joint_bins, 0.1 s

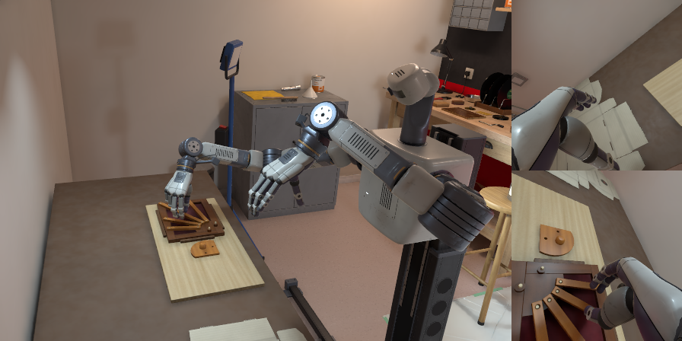R joints 54 45 -29 65 81 -83 -50, 639 -378 925, 0 0 -100, 59 81 0, 28, tips 15 25 125, 24 69 126, 6 69 126, -10 40 66, -21 39 59. L joints 116 43 -82 110 -98 93 -114, 520 141 1193, 0 0 -100, -100 0 0, 96, tips 15 12 123, 21 -106 124, 4 -106 125, -13 -107 122, -28 -104 102. Torso joints 672. Base. Camera 893 979 1651, -33 -86 -38, -94 34 4

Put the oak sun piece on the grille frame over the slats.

124 128 128 142 124 132 143 86 128 128 128 128 128 128 128 128 128 128 128 128 128 128 128 128 128 128 128 128 128 128 255 128 128 128 128 128 128 128 128 128 128 128 128 128 128 128 128 128 128 128
